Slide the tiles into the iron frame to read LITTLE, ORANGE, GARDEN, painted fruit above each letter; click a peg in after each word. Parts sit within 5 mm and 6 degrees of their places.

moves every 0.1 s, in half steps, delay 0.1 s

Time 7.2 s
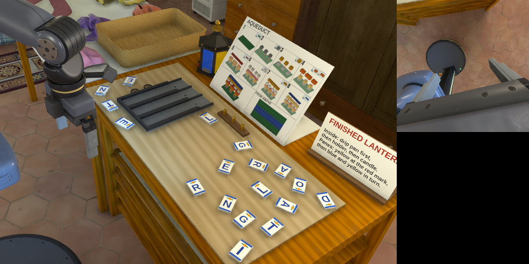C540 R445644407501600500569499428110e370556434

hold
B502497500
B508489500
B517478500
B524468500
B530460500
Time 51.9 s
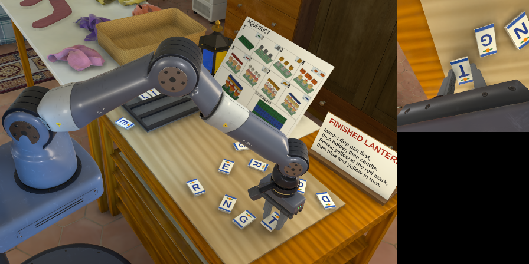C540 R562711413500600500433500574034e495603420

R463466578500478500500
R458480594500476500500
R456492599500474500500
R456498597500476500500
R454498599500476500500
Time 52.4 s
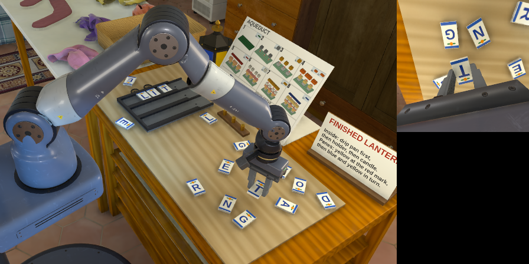C540 R553704436500600500418500557034e488592431

R456498597502476500500
R456498597502476500500
R455498601500474500500
R454498599500474500500
R456498597502476500500
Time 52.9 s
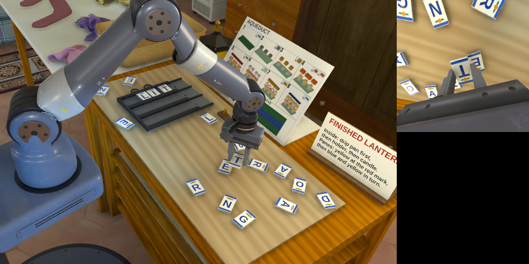C540 R540704464500600500407500536034e482587446

R458498598502476500500
R456500599500476502500
R456498599500476502500
R456498595502476500500
R456498597502476500500
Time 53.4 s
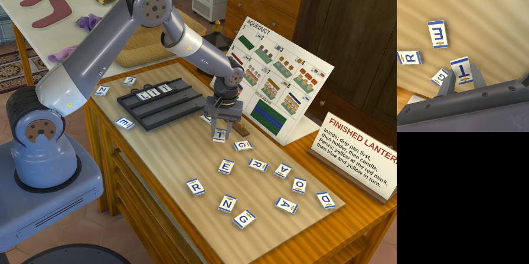C540 R529704492500600500401500514034e476587461

R458498598500476500500
R456498597500476500500
R456500597502476500500
R456500597502476500500
R458498598500476500500
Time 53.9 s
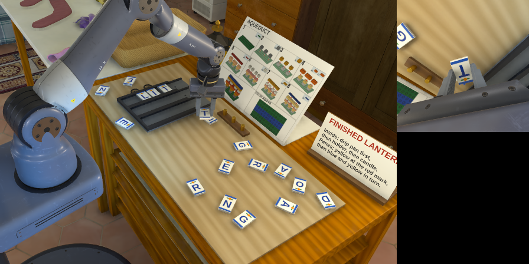C540 R517704519500600500400500490034e469590475

R458498598500474500500
R458498598502476500500
R456498599502476500500
R456498595502476500500
R456498597502476500500
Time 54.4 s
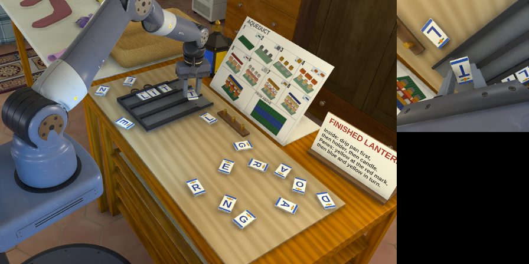C540 R505704547500600500405500467034e463598490

R458500600500476500500
R460504594500476500500
R465512578502474500500
R472520558502476500500
R484522535502482500500
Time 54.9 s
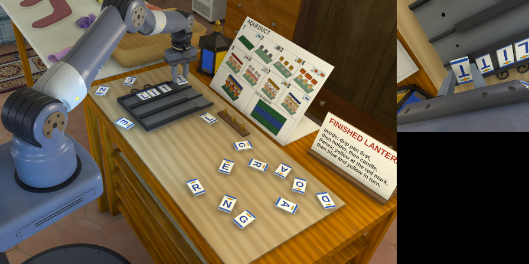C540 R494706572500600500416500446034e456613503

R493522516502486500500
R498514504
R500506500500498500500
hold
hold
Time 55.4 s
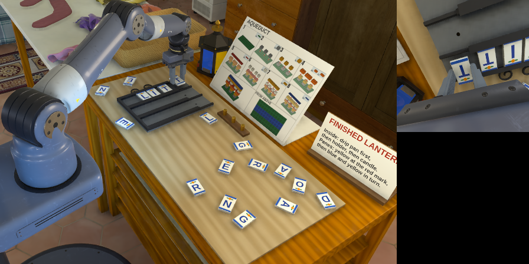C540 R492711576500600500421500439034e455620506

hold
hold
R500498496
R500498494
R502498494
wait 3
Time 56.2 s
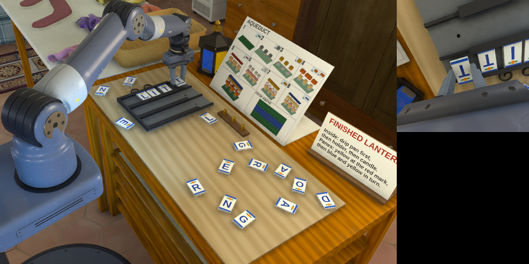C540 R493711575500600500421500439034e456620506

R498506498
R498514498500498500500
R498516498
R500512498
R500508496
R498502496
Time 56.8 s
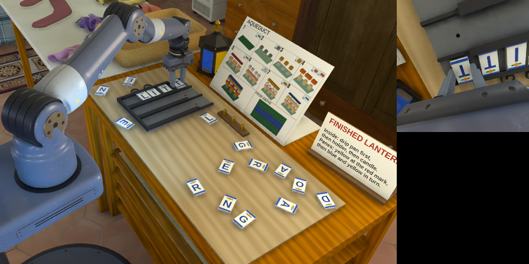C540 R493714575500600500421500438034e456622507

R492500494
R487498489
R477498481
R468498472
R462496470
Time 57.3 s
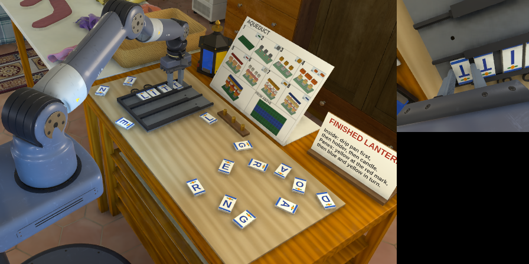C540 R490715573500600500421500438034e455618506

R464496470
R473498476
R483498485500500500510
R492498494500500500507
hold
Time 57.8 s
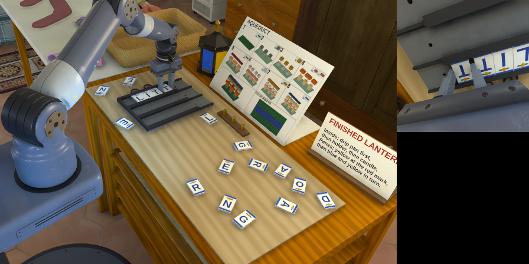C540 R482715567500600500421500438039e451609504

hold
hold
hold
R500486496
R502472496
R511458489
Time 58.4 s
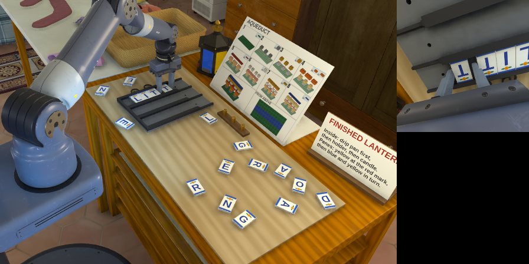C540 R481714567500600500421500438041e451608503

R521454477500500500510
R543462455500498500500
R562476436500496500500
R573488426
R575496423500498502500
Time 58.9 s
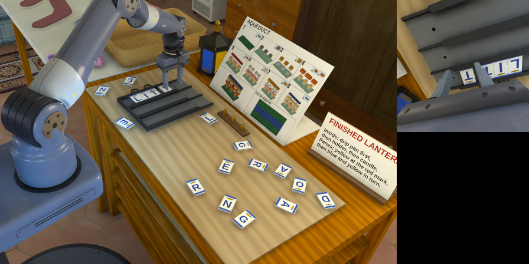C540 R491704558500600500422500437051e454600496

R577498423500496500500
R577500423500496500500
R575502423
R571504428500498500500
R558514440500496500500
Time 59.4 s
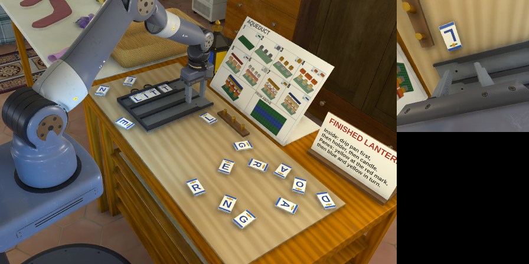C540 R512705537500600500424500435051e466597486

R543524455
R526526474500498498500
R511522487500498498500
R502512494
R500506498
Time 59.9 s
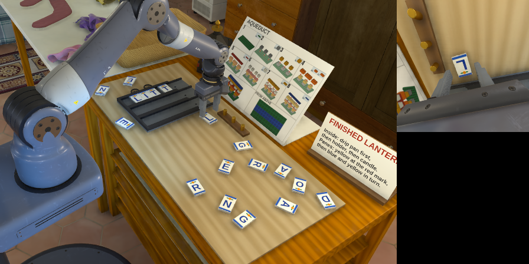C540 R522710527500600500426500433051e473600482

hold
hold
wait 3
R498498500
hold
hold
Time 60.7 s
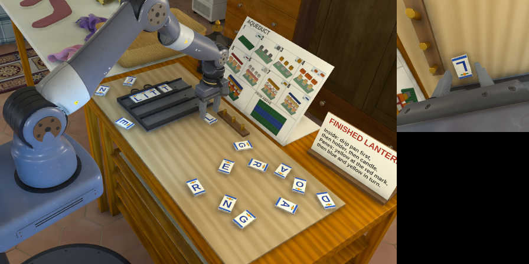C540 R522711527500600500426500433051e473600482

hold
R500510500
R500520502
R500524502
R500518500500502500489
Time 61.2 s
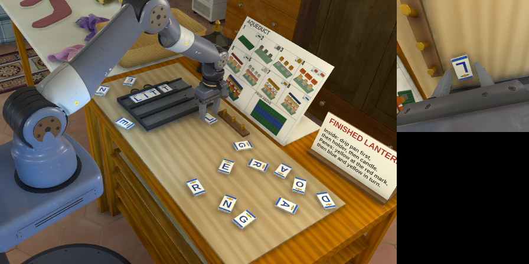C540 R522714527500600500426500433051e474602483

R498512498
R500504500500500500500
R500500500
hold
R498500498500500500460
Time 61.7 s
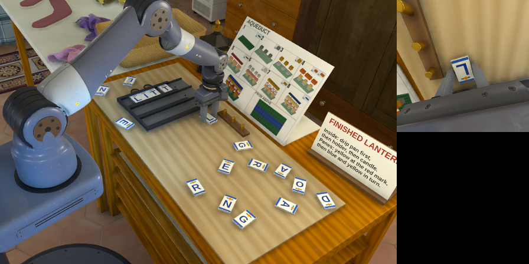C540 R522717528500600500425500434040e474604484

hold
hold
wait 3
R500488498
R498474498
R494454506
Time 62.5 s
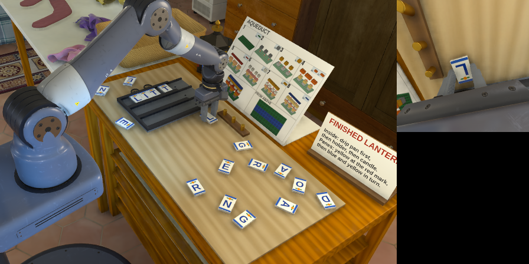C540 R522715527500600500425500434034e474604483

R487446519500502500500
R471452544
R455466571500502500500
R447482585
R444494589500504500500
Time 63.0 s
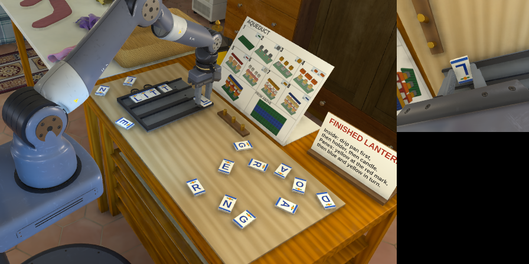C540 R515704540500600500424500435034e468599486

R442500587
R442500587502502500500
R444500587502502500500
R446504587502504500500
R455512571
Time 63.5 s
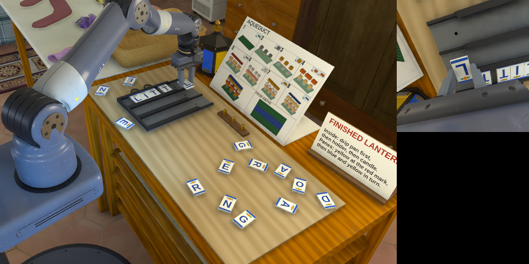C540 R499705565500600500422500437034e460608499

R465520552500502500500
R478522531500502500500
R491522513
R498514504
hold
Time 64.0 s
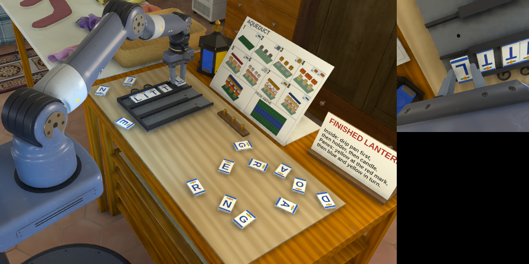C540 R493710575500600499421499438034e456620506

R500500498
R500500496
hold
hold
hold
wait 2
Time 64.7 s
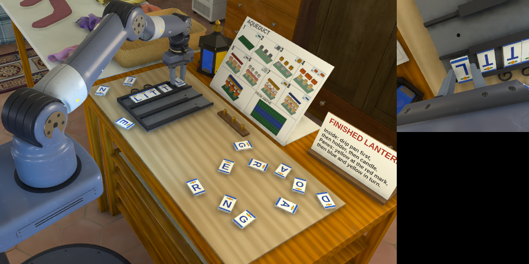C540 R493711575500600500421500438034e456620506

R500496496
hold
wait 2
R500506498
R500512498502502500500
R500514498
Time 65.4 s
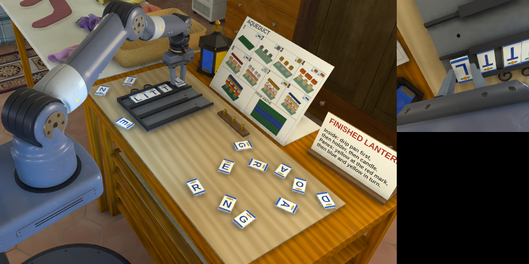C540 R493711575500600500421500438034e456621506

R500512498
R498508498
R498502496
R494500494
R489498489
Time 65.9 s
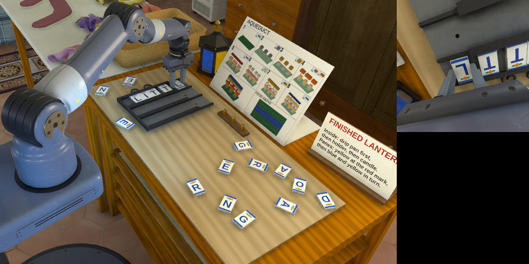C540 R492714575500600500421500439034e456622506

R475498478
R468498470
R462498468
R464498470
R473498478
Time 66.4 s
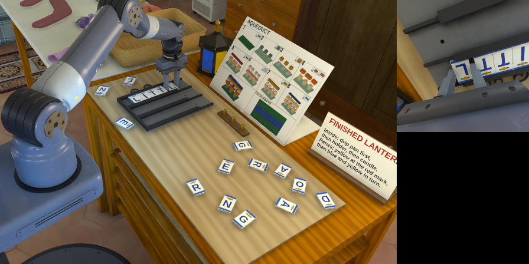C540 R486715570500600501421500439034e453612505

R483498485498500500510
R493498492500500500507
hold
R500498498500500500500
R500498498
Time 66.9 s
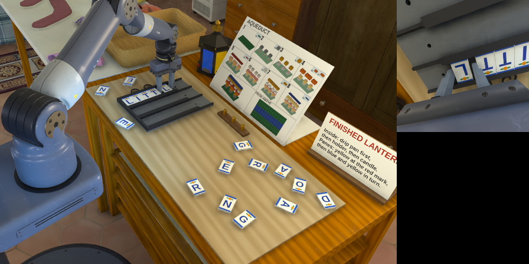C540 R481715567500600500421500439041e451608503

hold
hold
R500486498
R500472496
R495460488500498500500
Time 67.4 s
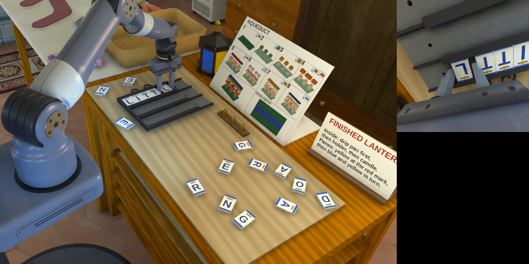C540 R481713567500600500421500439041e451608503

R488456475500494500508
R473464452500492500500
R460476429500490500500
R453486417500490500500
R449494413500490500500
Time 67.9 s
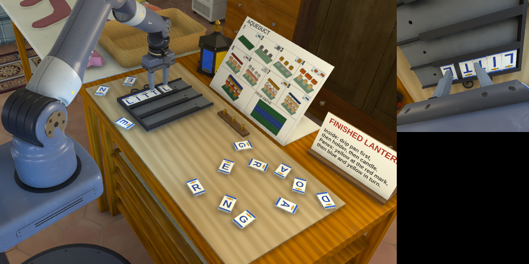C540 R475704555500600500425500434049e447594496

R449498413500490500500
R450498411500490502500
R449498413500490502500
R450498411498490500500
R453502415498490500500
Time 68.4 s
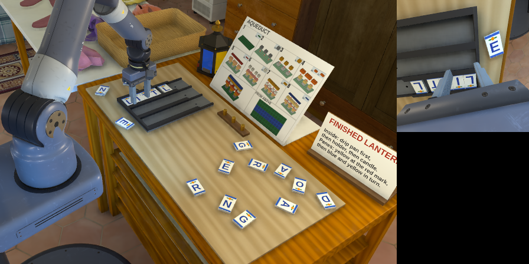C540 R461704531500600501432500427049e440579485

R457510421500490502500
R466518438500490502500
R475524456500490500500
R487524477500492500500
R495520490500494500500
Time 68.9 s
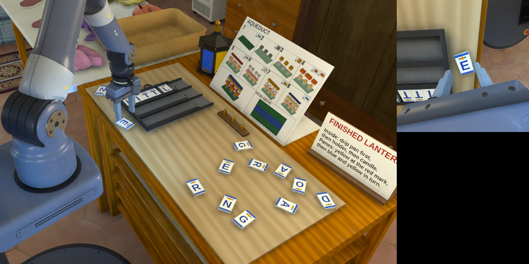C540 R451709515500600500439500421049e436574480

R498512496
R500504498
hold
R500500498
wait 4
R502500500
hold
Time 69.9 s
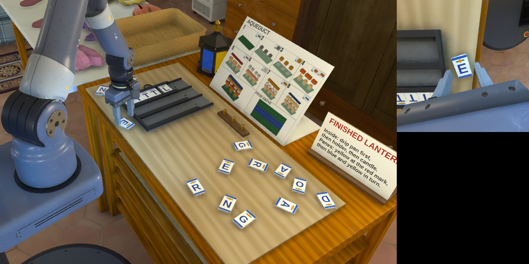C540 R451711514500600500440500420049e437576482

hold
hold
R498510500
R498522500
R498524498
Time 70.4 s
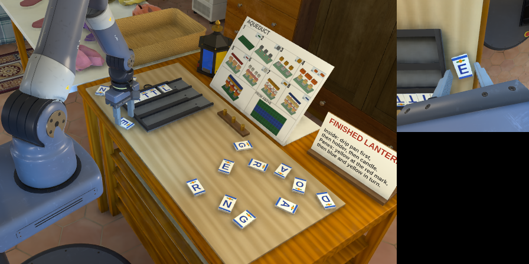C540 R451713514500600500440500420049e437576483

R500518498500500500491
R500512498
R500506498
hold
hold
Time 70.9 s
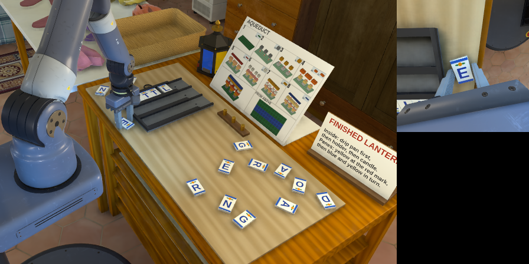C540 R451717514500600500440500420040e439580486

R500500498500500500460
hold
hold
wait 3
R500488498
R500474498500498500500
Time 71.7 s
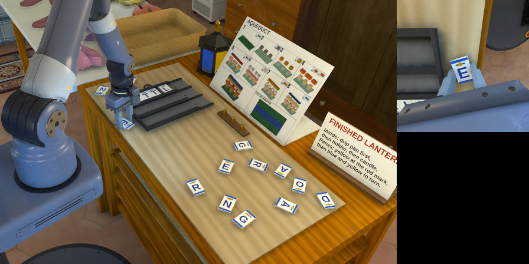C540 R451717514500600500440500420034e439580486

R504460502500482500500
R509454513500462500500
R522454531500440502500
R537462552500424502500
R548478567500418500500
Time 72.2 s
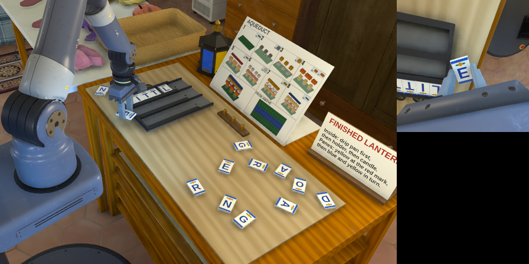C540 R453707518500600500464500407034e437575480

R552492571500418500500
R553498576500416500500
R553500576502418500500
R551500573502418500500
R551498573500418500500
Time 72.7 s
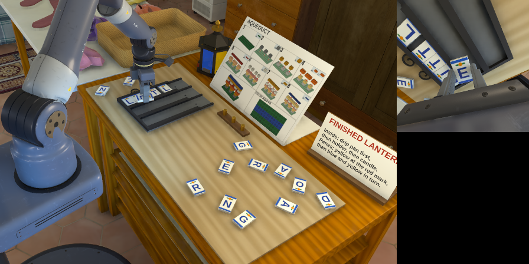C540 R467704538500600500541500409034e443583487

R553498576500416500500
R553500576502416500500
R551500573502418500500
R552500571500418500500
R550502571502418500500
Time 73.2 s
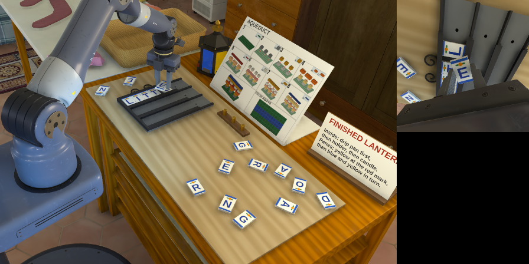C540 R481705559500600500594500465034e450597497

R544508563502418500500
R533516546502418500500
R524522534502420500500
R513518517502434500500
R506514506500454500500
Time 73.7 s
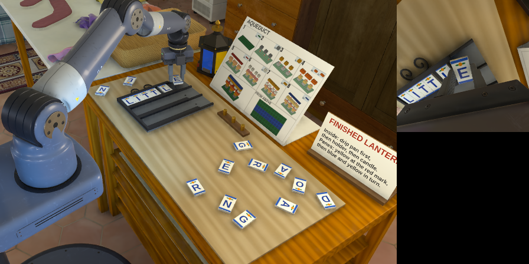C540 R492708574500600500591500541034e455617505

R502508500500474500500
R500504498
hold
hold
hold
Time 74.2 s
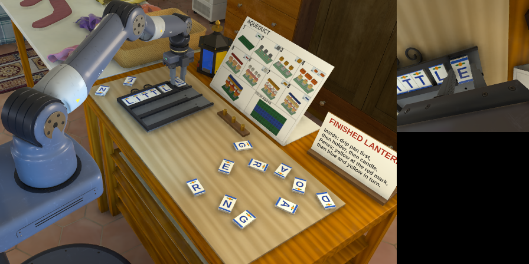C540 R493711575500600500579500561034e456620506

hold
hold
R498496498
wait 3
R500504496500498500500
R500512496
R500514496
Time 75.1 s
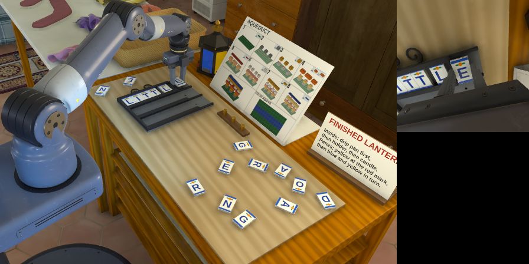C540 R493711575500600500579500561034e456620506

R500512496
R500508496
R498504498
R494500494
R491498489
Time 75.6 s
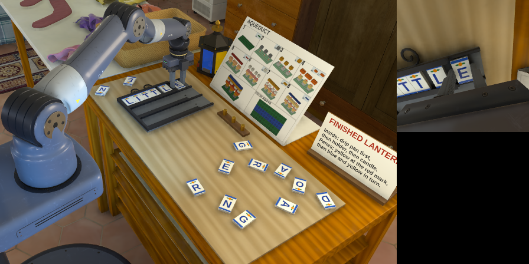C540 R493714575500600500579500561034e456622507

R487498487
R485498485
R485498487500498500500
R491498489500498500510
R496498494500500500507
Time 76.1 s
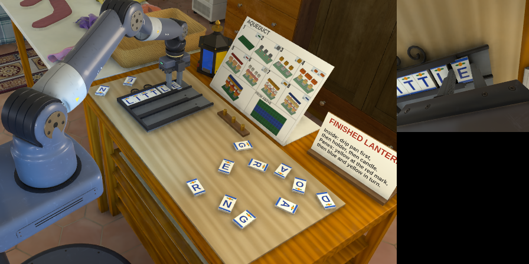C540 R489714572500600500579500562034e454617506

hold
hold
R500498498500500502500
R500496498493500510500
R500492498485500519500
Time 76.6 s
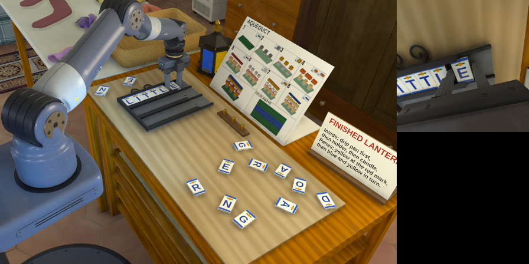C540 R489714572499600499579502562041e454617505

R500492498483500523500
R498492496483500523500
R493494492
R487496487498500504500
R485494487
